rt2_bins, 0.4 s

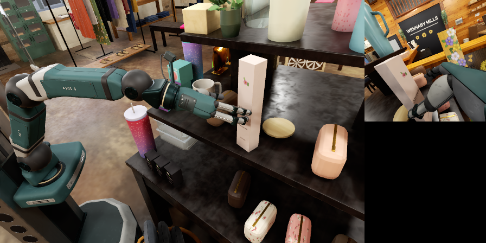R 791 -177 168, 83 36 -44, 40 -92 1, 88, tips 15 -5 124, 21 98 126, 4 99 125. Camera 687 -625 474, -4 80 -60, 99 -5 -13

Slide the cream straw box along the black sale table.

0 130 129 127 129 127 128 21 128 128 128 128 128 128 128 128 128
